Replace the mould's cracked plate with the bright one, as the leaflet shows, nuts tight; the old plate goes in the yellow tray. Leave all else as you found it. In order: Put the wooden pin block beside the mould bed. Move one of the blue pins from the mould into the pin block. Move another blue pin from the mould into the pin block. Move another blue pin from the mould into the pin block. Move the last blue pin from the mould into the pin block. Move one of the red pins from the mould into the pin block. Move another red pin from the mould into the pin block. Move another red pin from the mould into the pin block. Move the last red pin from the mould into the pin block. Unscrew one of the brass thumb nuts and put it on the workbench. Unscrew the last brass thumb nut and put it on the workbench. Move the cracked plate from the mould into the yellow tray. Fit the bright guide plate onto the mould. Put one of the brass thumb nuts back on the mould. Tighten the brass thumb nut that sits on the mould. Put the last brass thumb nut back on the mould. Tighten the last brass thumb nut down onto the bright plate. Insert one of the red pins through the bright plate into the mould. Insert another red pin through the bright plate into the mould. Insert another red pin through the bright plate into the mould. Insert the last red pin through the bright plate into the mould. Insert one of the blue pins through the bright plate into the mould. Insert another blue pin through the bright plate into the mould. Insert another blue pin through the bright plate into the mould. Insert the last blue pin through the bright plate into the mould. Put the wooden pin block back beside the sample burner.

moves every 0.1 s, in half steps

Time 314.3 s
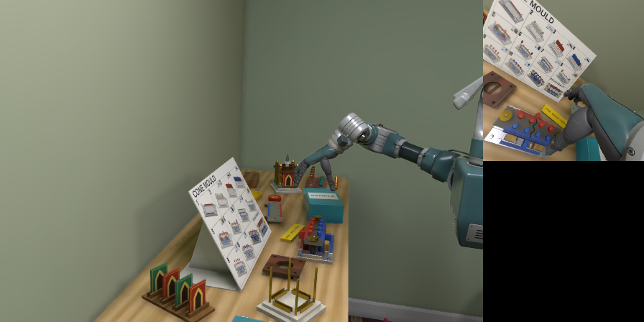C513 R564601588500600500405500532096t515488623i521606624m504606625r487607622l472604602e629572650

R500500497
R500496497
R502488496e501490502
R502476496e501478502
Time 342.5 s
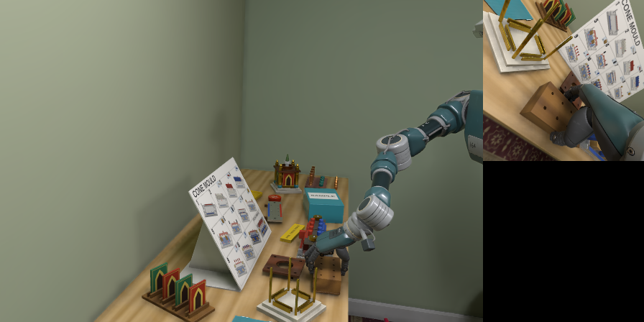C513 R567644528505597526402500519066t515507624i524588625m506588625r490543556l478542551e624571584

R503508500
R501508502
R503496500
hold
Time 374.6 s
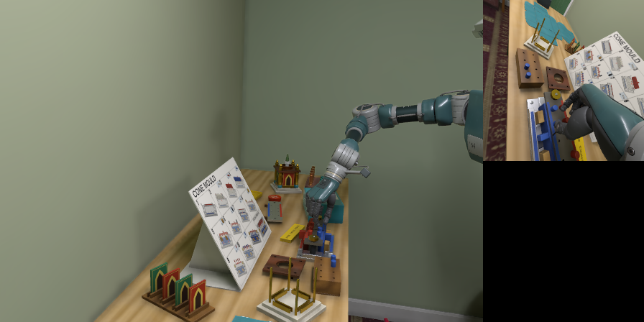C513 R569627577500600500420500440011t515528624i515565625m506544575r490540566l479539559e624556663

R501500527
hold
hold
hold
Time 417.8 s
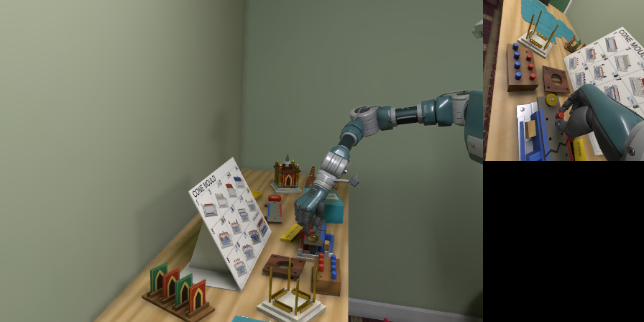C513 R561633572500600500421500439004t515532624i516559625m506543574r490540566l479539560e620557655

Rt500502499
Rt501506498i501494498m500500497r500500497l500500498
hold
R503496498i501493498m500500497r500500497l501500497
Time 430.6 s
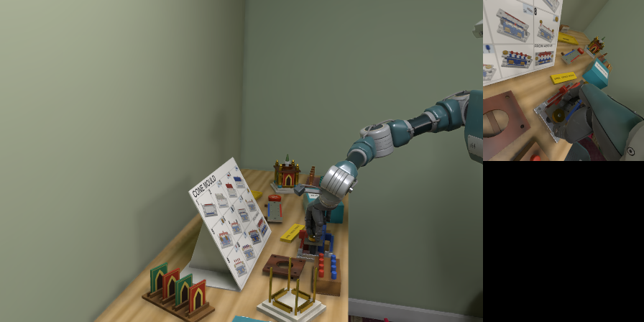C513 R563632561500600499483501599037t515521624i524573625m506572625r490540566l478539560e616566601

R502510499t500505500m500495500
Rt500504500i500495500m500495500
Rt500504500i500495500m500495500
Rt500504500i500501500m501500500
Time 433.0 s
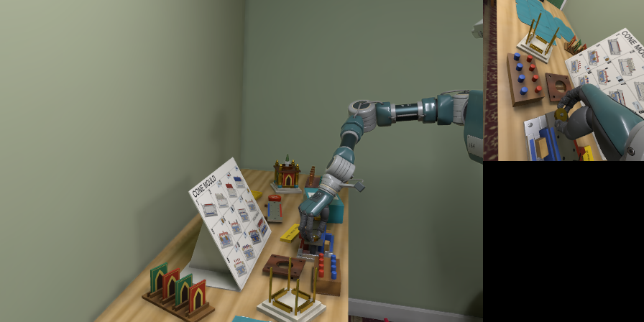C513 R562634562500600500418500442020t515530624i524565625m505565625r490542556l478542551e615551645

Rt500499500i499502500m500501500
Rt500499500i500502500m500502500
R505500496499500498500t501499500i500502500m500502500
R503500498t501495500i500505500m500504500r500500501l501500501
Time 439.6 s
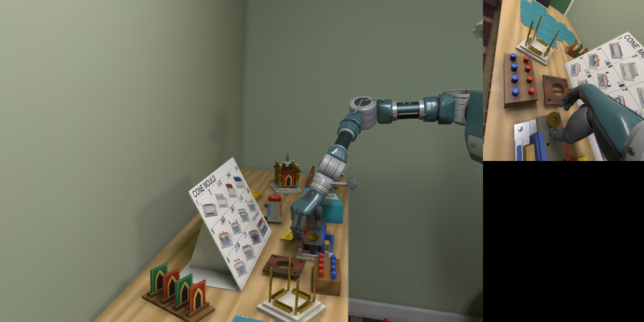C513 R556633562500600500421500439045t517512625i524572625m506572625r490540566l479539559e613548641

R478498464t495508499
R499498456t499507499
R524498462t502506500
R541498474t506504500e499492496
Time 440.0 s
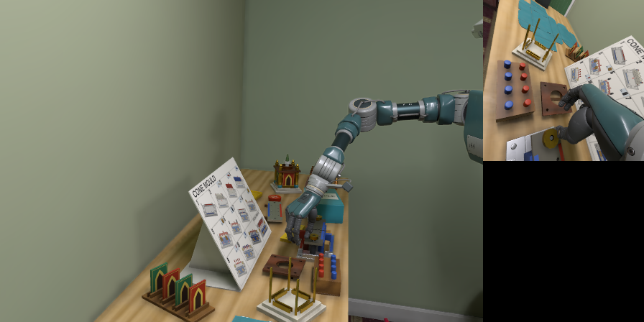C513 R553633555500600500421500439034t508523623i524572625m506572625r490540566l479539559e612549635

R548500496t507500501e501492512
R545502519t507495501e506498531
R528504537t505492501
R507504545t501489502
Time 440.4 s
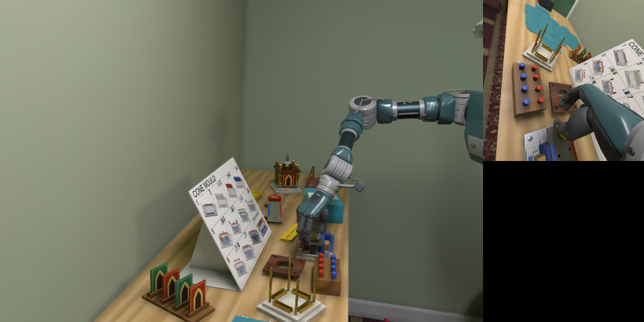C513 R561632556500600499421500438029t519528623i524572625m506572625r490540566l479539559e612547639

R483502541t497490501
R467502530t493493501
R459500509t491499500
R462500486t492505500
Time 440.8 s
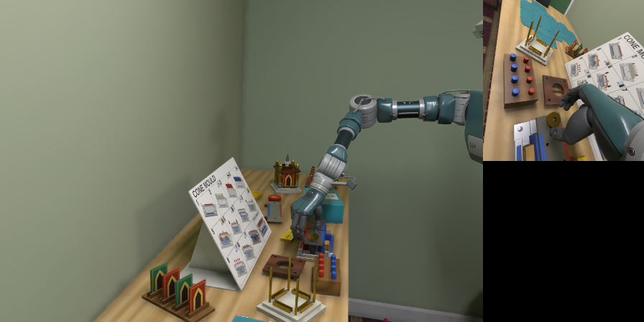C513 R555633562500600500421500439045t516512625i524572625m506572625r490540566l479539559e613547640

R479500466t496507499
R500500457t499507499
R524498462t502506500
R541498474t506504500
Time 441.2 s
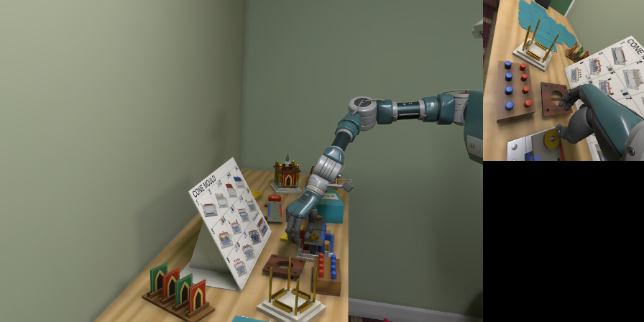C513 R553633554500600500421500439033t509524623i524572625m506572625r490540566l479539559e611547634

R547500499t506499501
R543502523t504495501
R530500543t501494501
R519498551t499494501
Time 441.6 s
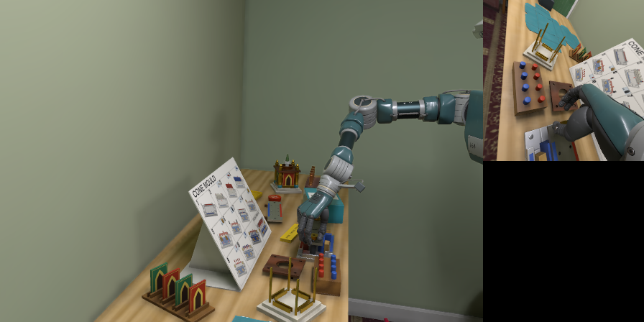C513 R561633557500600500421500439034t518523624i524572625m506572625r490540566l479539559e613547640

R508498540t497496500
Rt498499500
Rt499501500
hold
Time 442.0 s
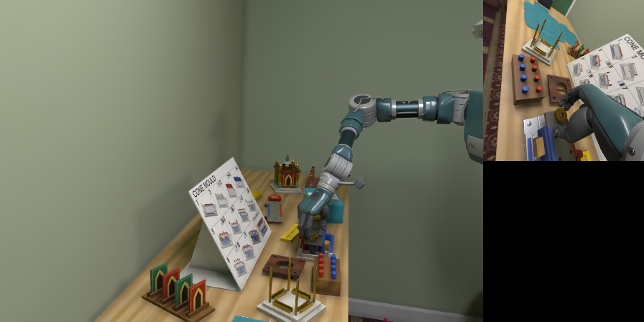C513 R562633562500600500421500439037t515520625i524572625m506572625r490540566l479539559e614546644

hold
R503498500
R503498500500502500500t500506500i500495500m500496500
R503498500500504500500
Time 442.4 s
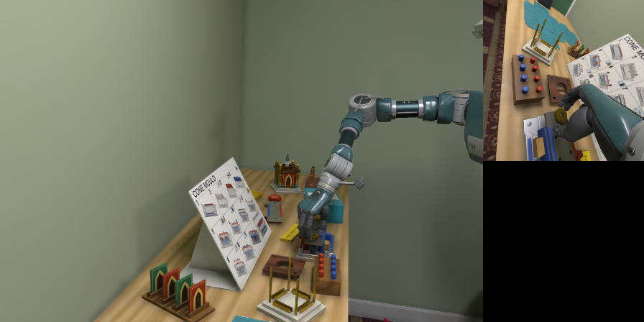C513 R562632562500600500421500439034t515522625i524571625m506571625r490540566l479539559e614546644

R503500500500506500500t500506500i500495500m500496500
Rt500505500i500495500m500496500
Rt499505500i500497500m500496500
Rt500500499i500500499m500495500
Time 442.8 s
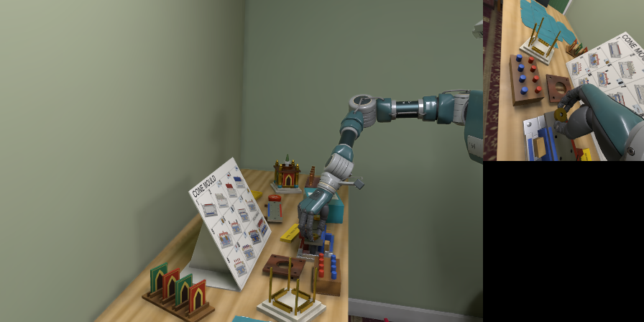C513 R562632562500600499419500441024t515527625i524567626m506567625r490540566l479539559e614547645

Rt500505498i499497499m500499499
Rt501510498i499494499m500498499r500500498l500501498
Rt500511497m500498498r500500497l501500497
R503500498t500510498m500497499r500500497l501501497
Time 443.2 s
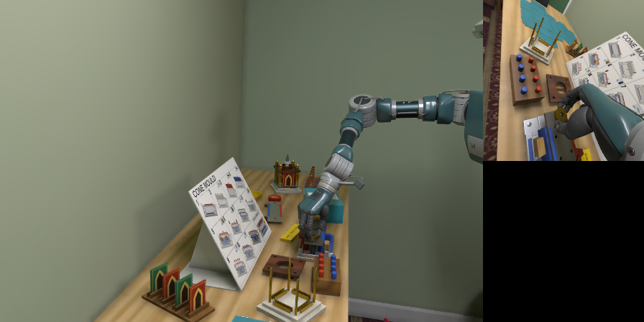C513 R562632562500600500419500441023t515528624i524566626m506566625r490540564l479539558e614547645

Rm500496499r500500497l501501498
Ri499494498r500500497l500500498
Rt501510497r500500497l500500498
Rr500500497l500500498
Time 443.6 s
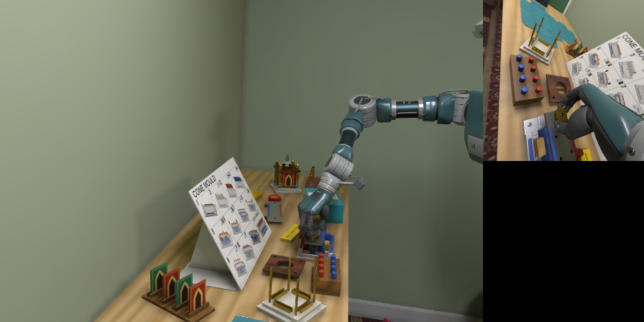C513 R562632562500600500419500441023t515528624i524566625m506566625r490540561l479540555e614547644

Rt501511497r500501497l500501498
R504498499l500501498
R504494499i499494498m500495498r500501498l500501498
R502488499t501511497
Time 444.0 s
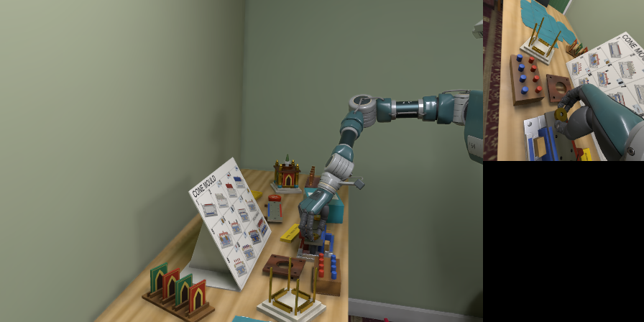C513 R562632562500600500419500441023t515529624i524566625m507566625r490541558l478541552e614547645

R502484499i499493498r499501499l500501499
R503478498t502512497i499493499r499501499
R503474498
R502478499r500501499
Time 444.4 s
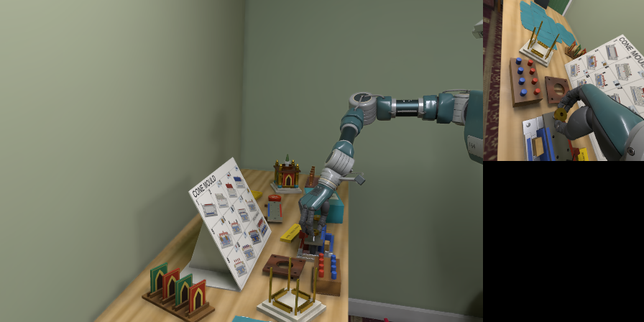C513 R562628562500600500419500441022t516529624i524566626m507566625r490542556l478542551e614544646

Rt501513497m499495498
hold
hold
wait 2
R502498496
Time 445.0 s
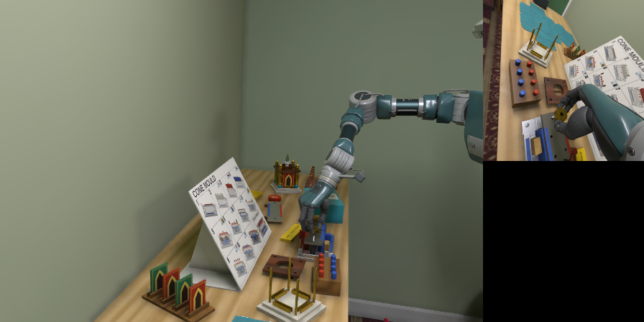C513 R562627562500600500419500441022t515529624i524566626m506566625r490542556l478542551e614543646

hold
hold
hold
R495500514501506502500
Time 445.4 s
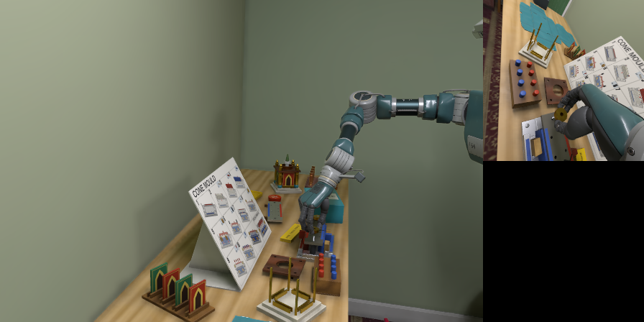C513 R562627562500600500419500441022t515529624i524566626m506566625r490542556l478542551e614543645

R487500533501512502500
R477500558500522500500e508494524
R467498576500532500500e513498533
R458498590500538500500e514498535
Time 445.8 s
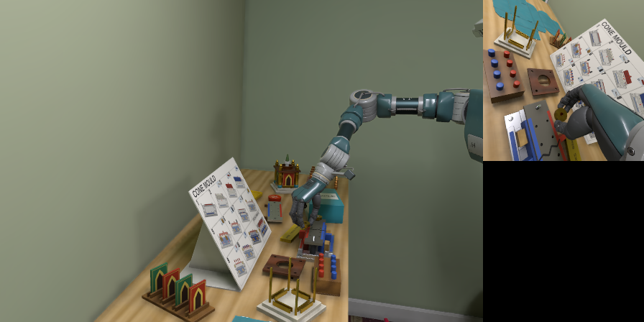C513 R556627575500600500410500457022t515529624i524566626m506566625r490542556l478542551e616543651

R457500596500540500500e516506538
R456498597500540500500e516504533
R457498596502540499500
R456496597501540502500
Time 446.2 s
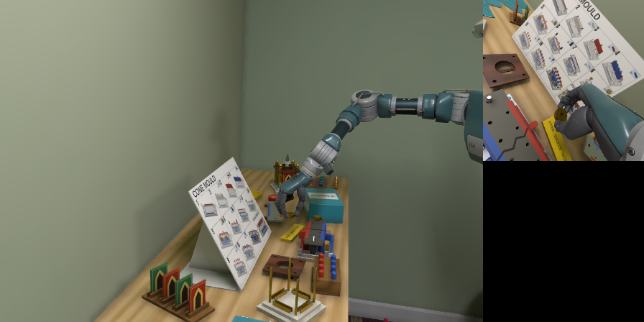C513 R546627596501600500401500485022t515529624i524566626m506566625r490542556l478542551e619543658

R457498596501538502500
R459500597501538502500
R458502593500538500500
R464528581500534500500
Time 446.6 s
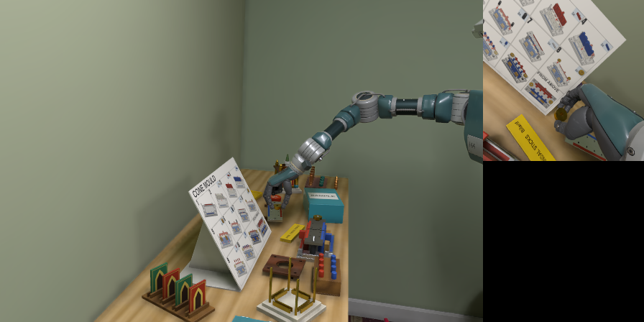C513 R537628616500600499401500512022t515529624i524566626m506566625r490542556l478542551e621545662

R472556562503526500500
R486582534503516500500
R496588511
R504574499
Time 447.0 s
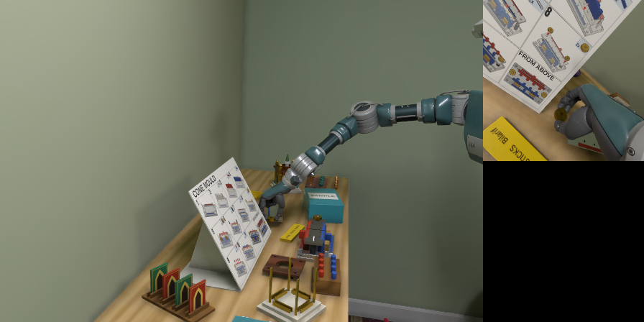C513 R534645623501600500402501522022t515529624i524566626m506566625r490542556l478542551e620554657

R505548496t500509498i499494499m500496499
R503524498t500503499i500498499m500499499
Rt500499500i500501500m500501500
R502502499i500502500m500501500
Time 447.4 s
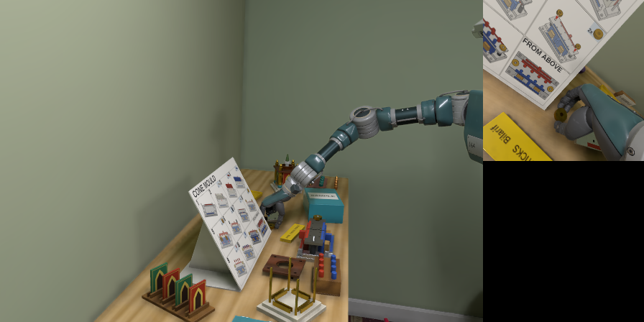C513 R534650623500600500402500522025t515527625i524567626m506567625r490542556l478542551e620558655

Rt500499500i500502500m500502500
R503498498t500498500i500502500m500503500
Rt500494500i500505500m500506500r500499501l500499501
Rt500494500i500505500r500497503l500500503
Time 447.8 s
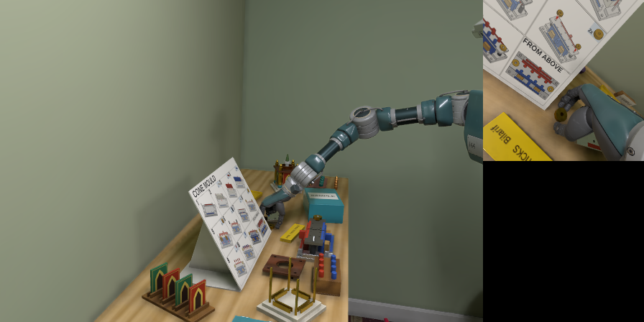C513 R534650623500600500402500522033t515523625i524571626m506572625r490542557l478541552e620558655

Rr500498506l500499504
Rl501497504
R502496499r500500503l501498504
R502480499r500500502l501499503
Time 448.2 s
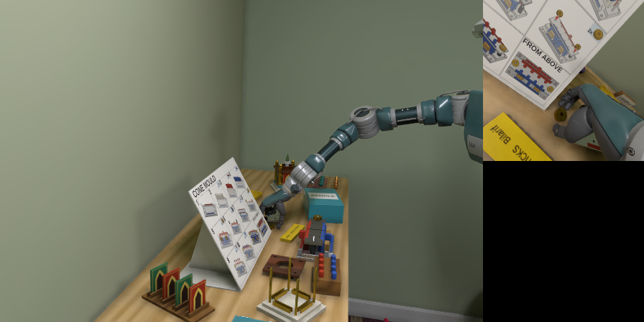C513 R534650623500600500402500522038t515521624i524574626m506574625r490540562l479539557e620558655

R503460498r500500502
R509430496500504500500r500500502l500500502
R517412492500508500500r500500502e505442526
R532412486500520500500r500500502
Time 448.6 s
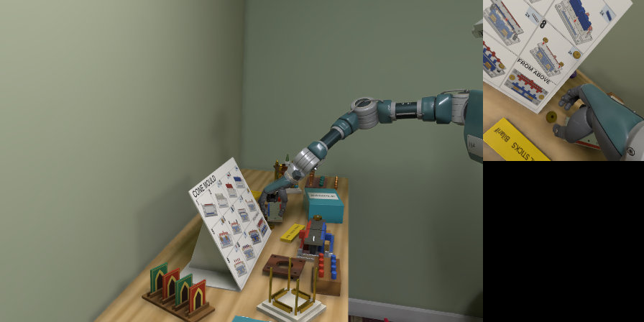C513 R536635622500600500403500526038t515520624i524574626m506574625r490540565l478539559e621550659

R549432478500530500500
R558460471500538500500
R561484471500540500500
R561498471502540499500
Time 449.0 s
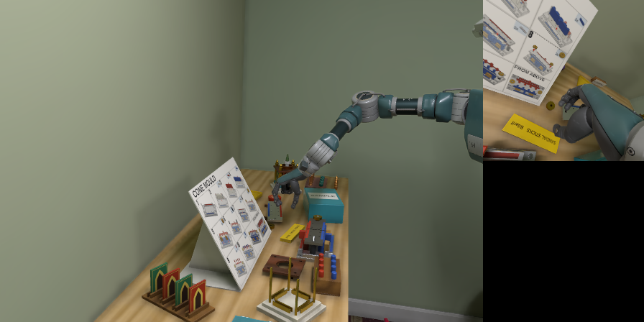C513 R547627617499600500414499551038t515520624i524574626m506574625r490540566l478539559e621544661

R561502471500540497500
R561500471499540498500
R562500473500540500500
R562500473502540499500
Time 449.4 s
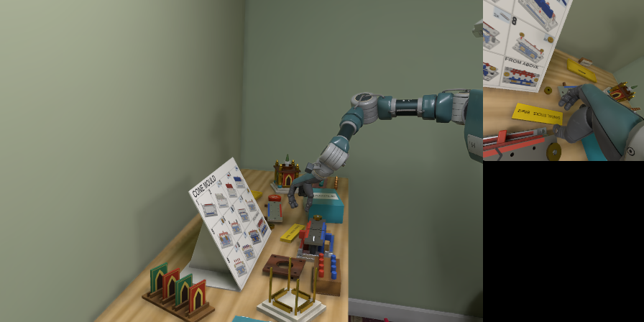C513 R560627612499600500432500573038t515520624i524574626m506574625r490540566l478539559e620546658

R561500471502540499500
R557500472502538499500
R552500475500534500500
R539500482500526500500
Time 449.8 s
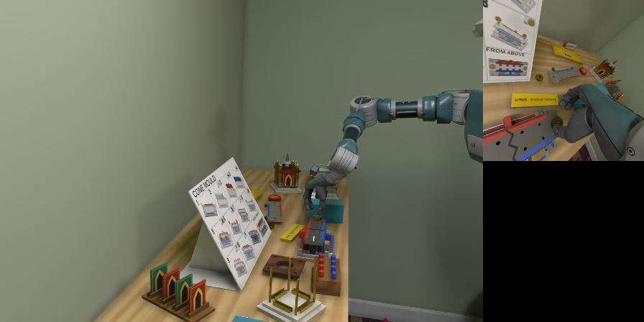C513 R571628606499600500455500589038t515520624i524574626m506574625r490540566l478539559e617549653

R529500488499518498500
R514498492500510497500
hold
hold
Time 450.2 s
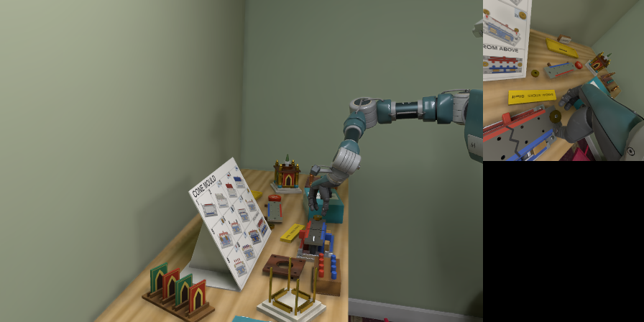C513 R573628606500600500459500591038t515520624i524574626m506574625r490540566l478539559e617549652

hold
R503508500
R503518500
R502526499
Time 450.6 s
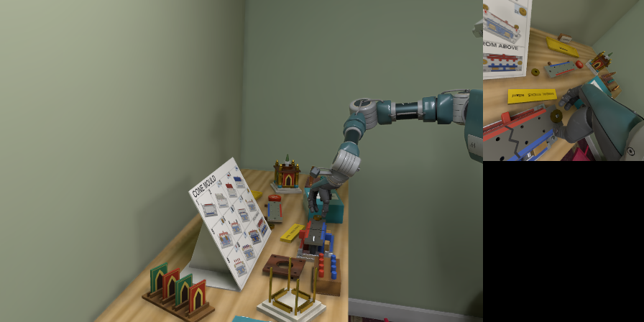C513 R573630606501600500459500591038t515520624i524574626m506574625r490540566l478539559e617550652

R500524497t500503500i500496500m500498501
R500518497t500505500i500494500m500496501
R502510499t500505500i500494500m500495500
Rt500505500i499493500m500494500
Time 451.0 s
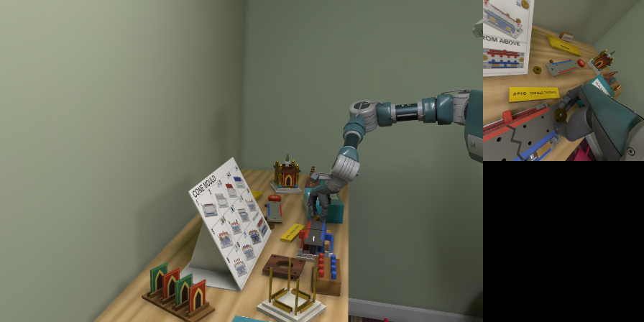C513 R573634606501600500458500591028t515525624i524568626m506569626r490540566l478539559e617552651

Rt500504500i499493500m501494500
R503500498t500504500i500498500m501495500
Rt500501499i500497499m500499499
Rt501514496i499491497m499494497r500501499l500500499
R503500498500496500500t502525491i498484495m499488494r500500497l501500497
